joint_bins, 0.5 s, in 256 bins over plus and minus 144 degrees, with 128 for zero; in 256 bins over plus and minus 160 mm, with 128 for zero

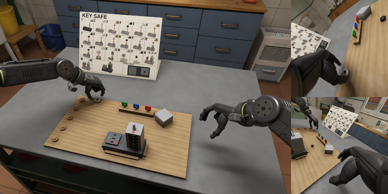R joints 110 72 -119 102 119 -42 -2, 509 -267 141, -17 37 -91, 91 42 0, 57, tips 13 5 104, 20 74 105, 5 74 105, -8 33 55, -18 32 50. L joints 91 39 -111 70 114 -36 -25, 643 189 48, 0 0 -100, -71 71 0, 21, tips 12 -16 104, 13 -63 105, 5 -36 63, -8 -34 56, -18 -33 50. Torso joints 724. Base. Camera 82 -174 638, 70 18 -69, 24 -97 -1

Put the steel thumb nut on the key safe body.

128 128 128 128 128 128 128 181 128 128 128 128 128 128 128 128 128 128 128 128 128 128 128 126 128 129 127 128 129 127 67 128 128 128 128 128 128 128 128 128 128 128 128 128 128 128 128 128 128 128
